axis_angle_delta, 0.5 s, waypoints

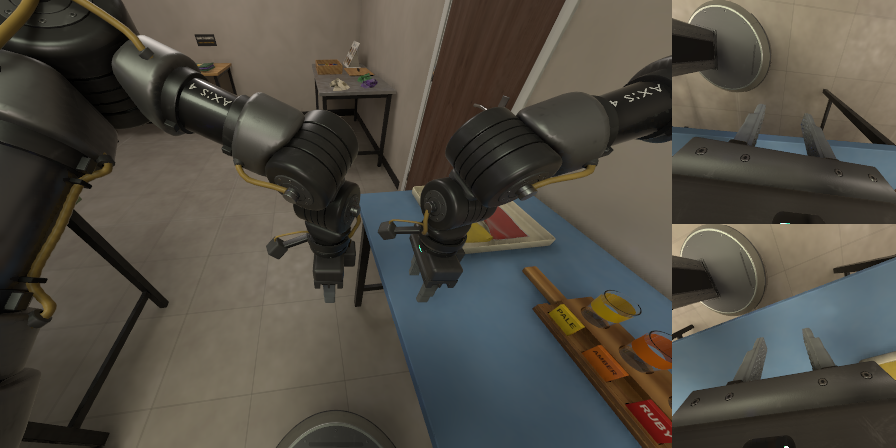R 384 -168 947, 0 0 -100, 100 0 0, 51. L 383 12 946, 0 0 -100, 100 0 0, 51. Base. Head 0 43. Camera 133 0 1345, 73 0 -68, 0 -100 0

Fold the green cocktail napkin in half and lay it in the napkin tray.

right position: 0.0 -0.1 0.0; rotation: 0.51 -0.86 0.01 0.1
left rotation: 0.87 -0.49 -0.03 0.2
base: -15.9 0.0 0.0
head: -0.2 0.0
